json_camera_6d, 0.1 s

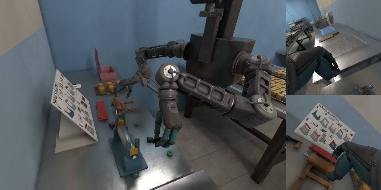R -138 4 1021, -36 86 36, -89 -20 -41, 60, tips 15 10 124, 23 84 126, 6 84 125, -10 41 65. L 54 150 518, -28 89 36, -38 -45 81, 14, tips 15 -33 123, 24 -62 125, 6 -62 125, -10 -43 55. Base. Camera 588, 3 -88 -48
{"right": {"position": [-0.138, 0.004, 1.021], "rotation": [0.284, 0.470, -0.836, -0.889, -0.198, -0.413], "gripper": 0.060, "thumb": [0.015, 0.010, 0.124], "index": [0.023, 0.084, 0.126], "middle": [0.006, 0.084, 0.125], "ring": [-0.010, 0.041, 0.065]}, "left": {"position": [0.054, 0.150, 0.518], "rotation": [-0.879, -0.089, -0.468, -0.383, -0.453, 0.805], "gripper": 0.014, "thumb": [0.015, -0.033, 0.123], "index": [0.024, -0.062, 0.125], "middle": [0.006, -0.062, 0.125], "ring": [-0.010, -0.043, 0.055]}, "base": [0.000, 0.000, 0.000]}

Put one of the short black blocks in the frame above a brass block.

{"right": {"position": [-0.148, 0.020, 1.023], "rotation": [0.285, 0.470, -0.835, -0.889, -0.198, -0.414], "gripper": 0.060, "thumb": [0.015, 0.010, 0.124], "index": [0.023, 0.084, 0.126], "middle": [0.006, 0.084, 0.125], "ring": [-0.010, 0.041, 0.065]}, "left": {"position": [0.054, 0.150, 0.517], "rotation": [-0.879, -0.089, -0.468, -0.382, -0.453, 0.805], "gripper": 0.000, "thumb": [0.017, -0.054, 0.115], "index": [0.022, -0.051, 0.121], "middle": [0.005, -0.050, 0.120], "ring": [-0.010, -0.043, 0.055]}, "base": [0.000, 0.000, 0.000]}
